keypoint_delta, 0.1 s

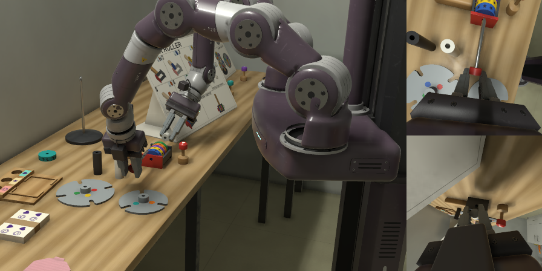R -90 588 1512, -44 72 -53, 90 36 -26, 21. L -167 591 1267, 11 93 36, 96 -1 -27, 25. Base. Camera 643, 1 36 93, 100 -2 0

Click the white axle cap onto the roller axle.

R498502498518508495481493505 L502503502475502505522502492
